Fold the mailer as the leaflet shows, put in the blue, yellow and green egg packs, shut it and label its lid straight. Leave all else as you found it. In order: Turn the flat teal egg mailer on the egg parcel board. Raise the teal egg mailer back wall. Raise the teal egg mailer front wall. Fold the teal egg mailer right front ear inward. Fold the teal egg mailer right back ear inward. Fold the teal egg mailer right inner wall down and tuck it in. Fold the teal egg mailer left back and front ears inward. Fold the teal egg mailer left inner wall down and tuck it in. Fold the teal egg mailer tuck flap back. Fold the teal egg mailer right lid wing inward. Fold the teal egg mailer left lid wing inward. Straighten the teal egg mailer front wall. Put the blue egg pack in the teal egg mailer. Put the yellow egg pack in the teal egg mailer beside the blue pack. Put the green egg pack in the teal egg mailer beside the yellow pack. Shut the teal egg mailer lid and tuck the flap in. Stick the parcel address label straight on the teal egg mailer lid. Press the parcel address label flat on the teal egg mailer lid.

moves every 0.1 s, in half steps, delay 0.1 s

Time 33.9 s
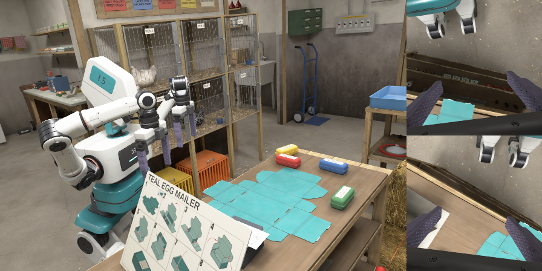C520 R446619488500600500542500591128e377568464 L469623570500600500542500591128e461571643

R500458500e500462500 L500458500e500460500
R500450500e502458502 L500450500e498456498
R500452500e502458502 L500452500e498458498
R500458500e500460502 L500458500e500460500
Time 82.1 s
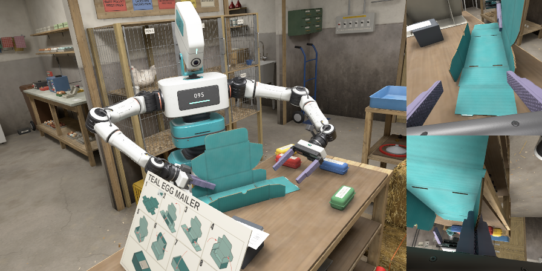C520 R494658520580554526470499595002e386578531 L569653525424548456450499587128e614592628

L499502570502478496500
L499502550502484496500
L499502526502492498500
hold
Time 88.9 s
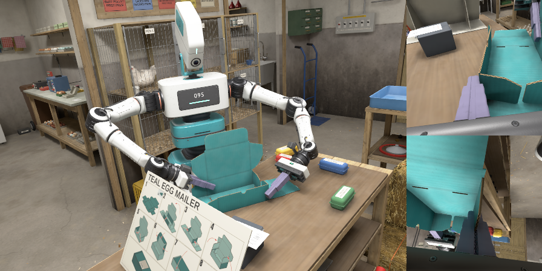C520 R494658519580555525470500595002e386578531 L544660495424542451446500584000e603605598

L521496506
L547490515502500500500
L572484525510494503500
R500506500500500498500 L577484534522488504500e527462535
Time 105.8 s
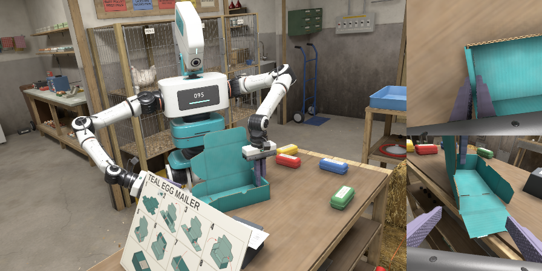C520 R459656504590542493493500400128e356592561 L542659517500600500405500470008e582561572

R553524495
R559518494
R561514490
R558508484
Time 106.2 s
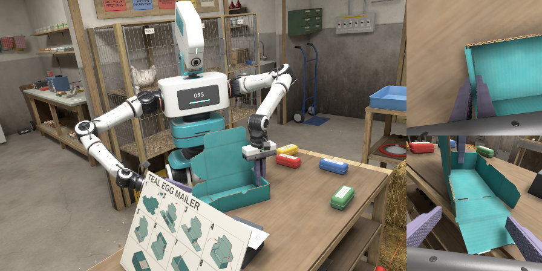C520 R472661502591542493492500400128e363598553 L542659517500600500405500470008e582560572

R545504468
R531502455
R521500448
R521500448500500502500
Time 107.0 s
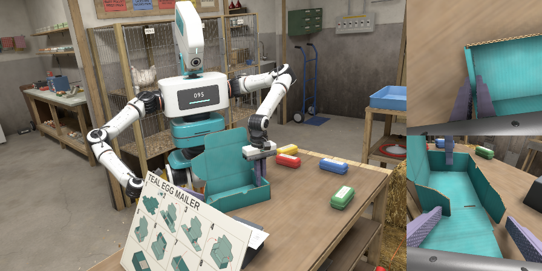C520 R485662488590542507507500400128e381603538 L543659517500600500405500469008e582560572

R509500511500474500460
R496502522500478500460
R487504529500482500500
R484504535500484500460e496492500
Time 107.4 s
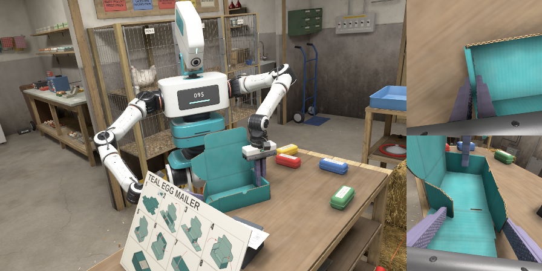C520 R485662492588542521523500403098e387604535 L543659517500600500405500470008e582560572

R493502533500490500473
R501500528500494500500
R504500517
hold
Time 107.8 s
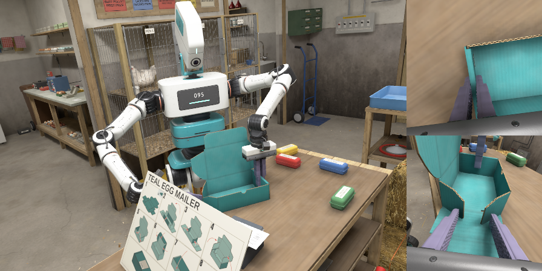C520 R484662498587542527530500404062e385603535 L542659517500600500404500471008e582560572

hold
R502500500500500500492
hold
R504500500
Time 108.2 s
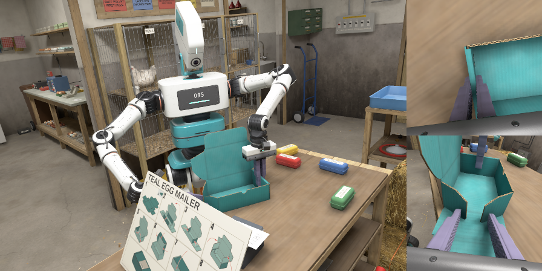C520 R484662498587542527530500405054e385603535 L543659517500600500405500470008e582560572

R516502504
R531502509500500500512
R541500512
R543500514500500500531
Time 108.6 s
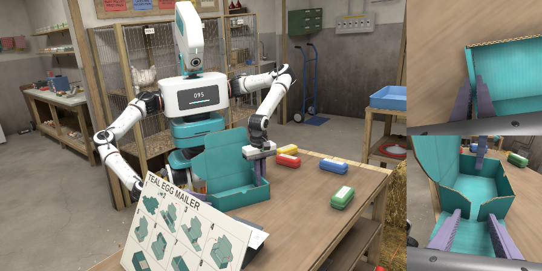C520 R488662499587542527530500405054e386603535 L543659517500600500405500470008e582560572

R545500515
R545500515500500500513
R545500515
R541500514502500500505
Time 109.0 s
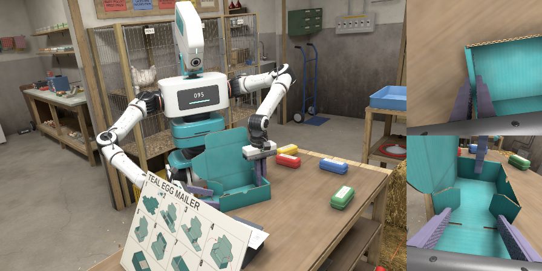C520 R499662502586543527530500404092e391604533 L543659517501600500405501469008e582560572

R525502509
hold
hold
hold
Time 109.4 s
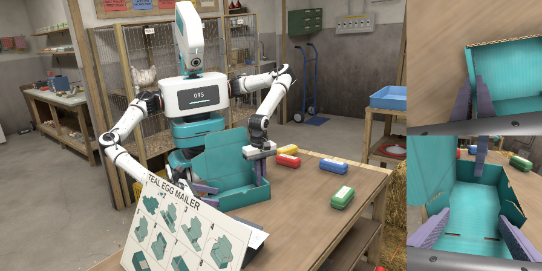C520 R502662504586542527529501404096e392605533 L543659517500600500405501470008e582560572

hold
R481496492500500500490
R459494484500500500490
R442490476500500500460
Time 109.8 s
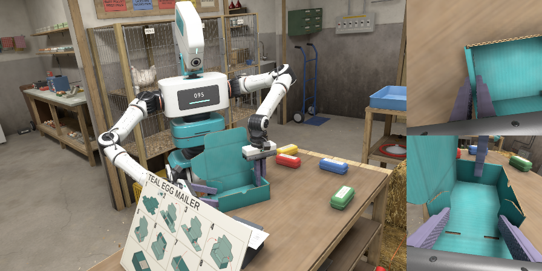C520 R499662503586542527529501404096e391605533 L542659517500600500405500470008e582560572

R437488471500500500460e478480504
R433484467510508505460e473476505
R429484465521516512460 L502502500500500502500
R434486473534526522460
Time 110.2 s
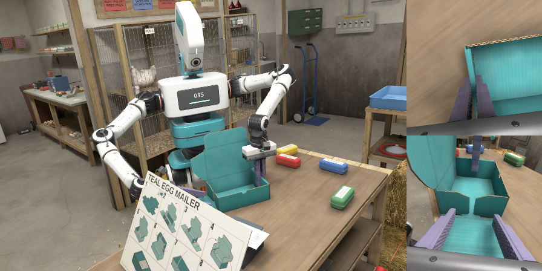C520 R483658495586544525523509403053e384600535 L542659517499600500405499470008e582561573

R444488482544536527460 L502502500500500502500
R449490487547540529460 L502502500500500504500
R447492487549540531462
R447492487549540531500 L502502500500500504500
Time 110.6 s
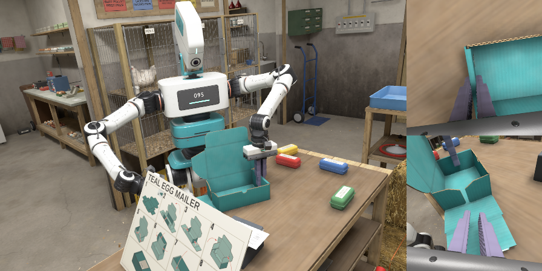C520 R472656492583553518495540408006e378593537 L543659517497600499405497470008e583561573

R447490487549540529500 L502502500500500504500
R447490487549542529500e490458503
R447490487549542531500 L502502500500500504500
R449492487549540529500
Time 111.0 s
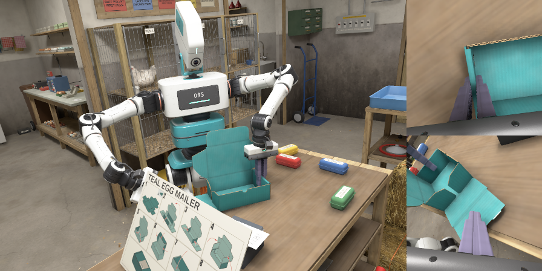C520 R459653489574566516454566441000e374582539 L543659517495600499405495470008e585561574

R451494487546536527500 L502502500500500504500
R461502490538530524500 L500502500500500504500
R471514493528524519500 L502502500497498508500
R484538496517514510500 L502502500497500512500
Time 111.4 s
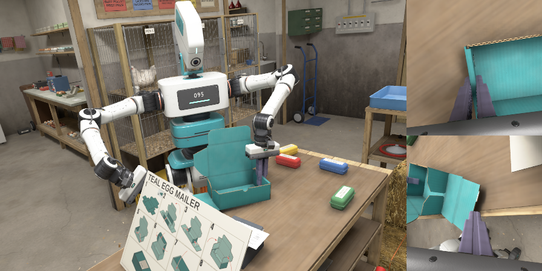C520 R450653487566572519433569472000e375579538 L543659517492600498405492470008e586562575

R498554500 L504502502494500516500
R521546506502500502500 L502502500497500512500
R543528512 L502502500497500508500
R554510518500500500500
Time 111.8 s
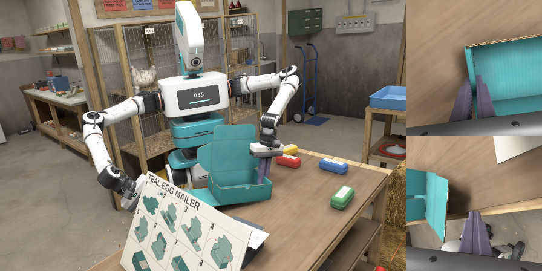C520 R452663488565573521430568478000e378582536 L544659517484599495406483470008e592564579

R554494518500500498500e511490493 L500502500500500500500
R543468512501500494500e502484498 L498502500503500494500
R527448507501500490500e491484505 L496502500503500490500
R521442506504500484500e489492505 L496502500503500488500
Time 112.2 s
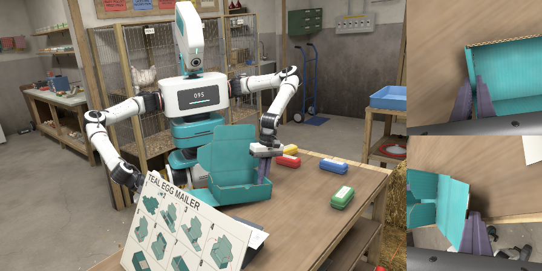C520 R462659491567571521432570479000e380581534 L544659517485599495406485470008e591564579

R527444509506500481500 L496502498503500486500
R539450512508500479500 L496502498503500486500
R547458515508500477540 L498502498503500488500
R554470518508500477500 L498502500503500488500
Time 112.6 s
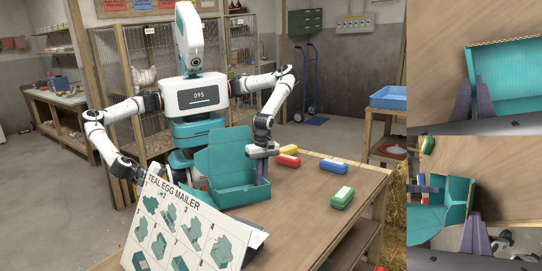C520 R469647493576560524443580482000e379580535 L543659517494600498405494470008e586562575

R560482520506500481540 L498502500503500490500
R562490520503500488540
R562496520500500496526
R562502518
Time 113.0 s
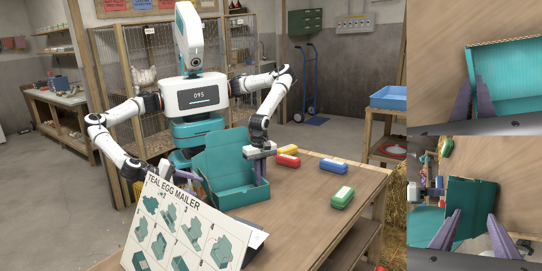C520 R484644498583550526452587485060e382584533 L543659517499600500405499470008e583561573

R560508518500500502509e530496483
R552518517497500512500e534480481
R543526514492500523500
R529528509488500535500
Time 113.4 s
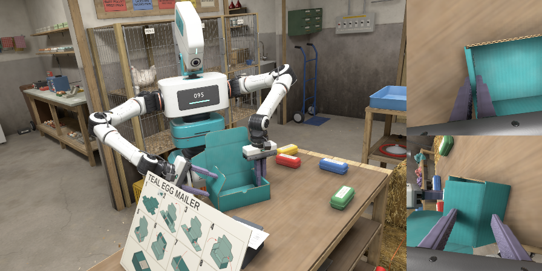C520 R494646501579555525447583483068e387582530 L543659517499600500405499470008e583561573

R516524506488500543489
R508520503485500547500 L498502498500500500500
R502520500485500547480
R500520500485500547500e577440494
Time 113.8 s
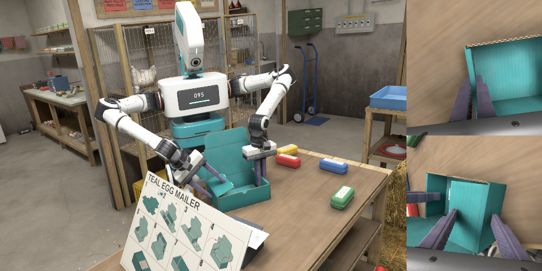C520 R498651502558579519424561476069e399568527 L543659517500600500405500470008e582561572

R498518500485500549500e579458496
R502514500485500547500e583470498
R500514498485500545490e584482501
R496518498486500543500e582490504
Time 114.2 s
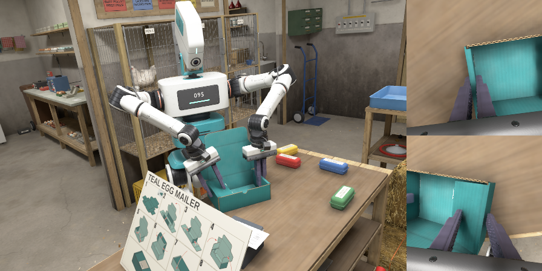C520 R497655502522597507407523471040e421557526 L543659517501600500405501470008e582561572

R498516498486500537500e574502504
R498514498492500523497e542510500
Re514510497
hold
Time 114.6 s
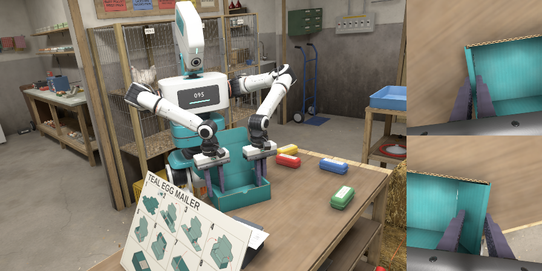C520 R496656502503600500405503470037e431557526 L543659517501600500405501470008e582561572

R500508500
R500508500502500500497
R500518500500500504508
R502528500499500506500
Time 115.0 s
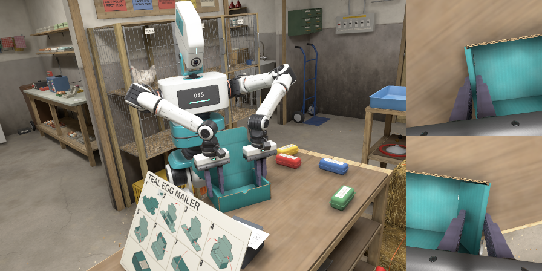C520 R496657502502600500405502470035e431557526 L543659517501600500405501469008e582561572

R500536502e511524495
R496540502e493536489
R496536502e491530491
R496528500500500500486e496518496
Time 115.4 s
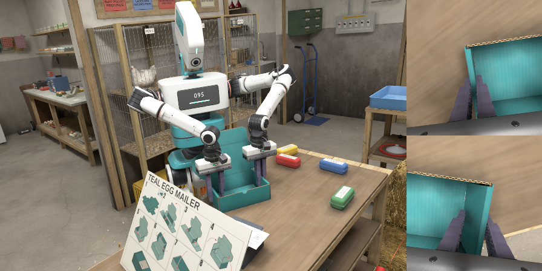C520 R496664502500600500405500470036e433562525 L543659517500600500405500470008e582561572

R492518497500500500500
R488512497502500500477
R484508494
R486506495500502500464
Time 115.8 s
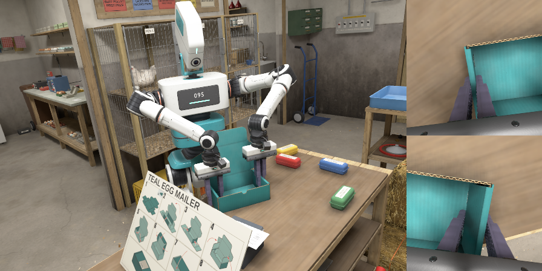C520 R494666501501600500405501470026e432564524 L542659517500600500405500470008e582561572

R488506497
R500508500500500502500
hold
hold
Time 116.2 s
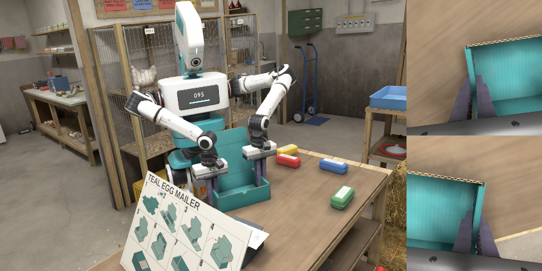C520 R493666501500600500405500470008e431564524 L543659517500600500405500470008e582561572

L498502500500500500514
hold
hold
hold
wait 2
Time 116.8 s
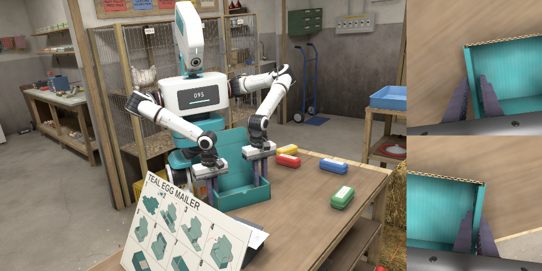C520 R493666501500600500405500470008e431564524 L542660517500600500405500470022e582561572

L502488498
L502466498
L500442496500500502478
L497422494499500506500
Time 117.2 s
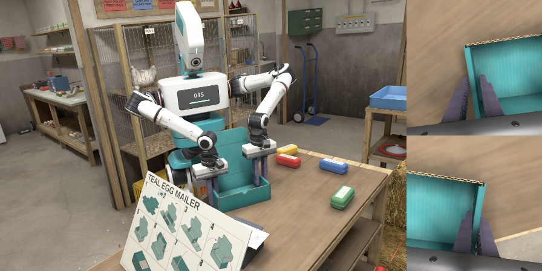C520 R493666501500600500405500470008e431564524 L543655517500600500405500470022e583558574

L487432485494502521500e525482529
L475466473488502543500
L465490464482500560500
L460496460479500566500
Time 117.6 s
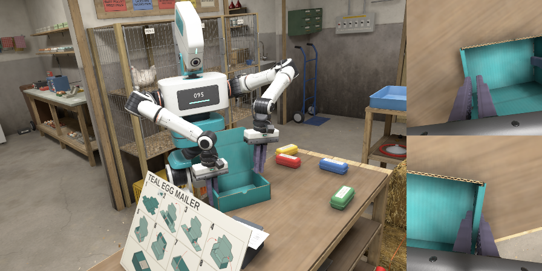C520 R493666501500600500405500470008e431564524 L539643514483598495406482471000e589557579

L452502457480500562500
L438514455482498554500
L424524456485498545500
L416532457486500537500
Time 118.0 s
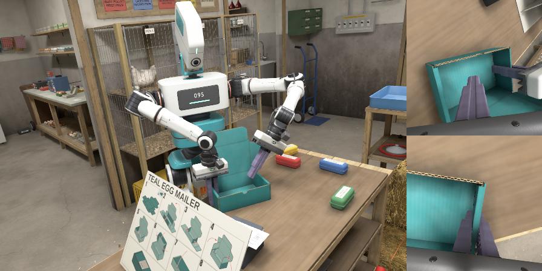C520 R493666501500600500405500470008e431564524 L528644505441579482425439476000e598575584

L417538463489500527500
L427540470494498517500
L436542475497498510500
L446548480
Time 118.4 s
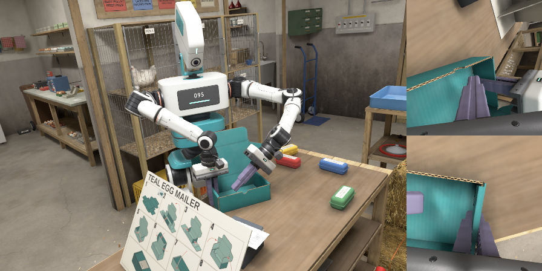C520 R493666501500600500405500470008e431564524 L509652496426563477440422481000e590592577

L451548485500500502500
L457544486
L467538489
L483532492
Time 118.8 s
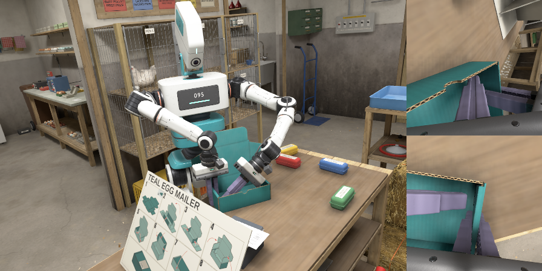C520 R493666501500600500405500470008e431564524 L500661494424561477442421481000e583597573

L494522497
L496512500
L496512500
hold
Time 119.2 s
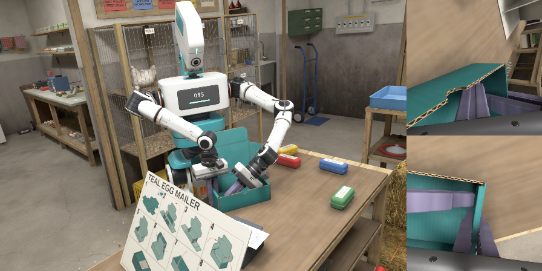C520 R493666500500600500405500470008e431564524 L498665493424561476442421481000e581600572

hold
R502508502502500500511
hold
hold
